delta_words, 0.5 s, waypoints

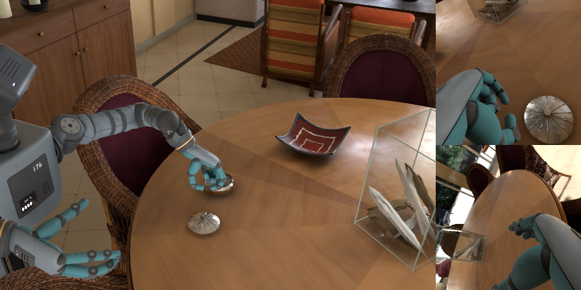R -205 547 565, 76 8 64, 57 37 -73, 96, tips 15 -12 123, 21 106 124, 4 106 125, -13 107 122, -28 104 102. L -22 777 956, 1 94 -35, -100 0 -4, 7, tips 17 -31 106, 18 -63 108, 6 -43 74, -10 -40 66, -22 -39 59. Camera 846, 1 55 84, 100 -1 0

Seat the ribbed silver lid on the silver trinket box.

R right 0 L left 10 down 15 near 35 tipnear 5 ccw 6 open 1t500501500i500500500m500499499r500500500l500500500
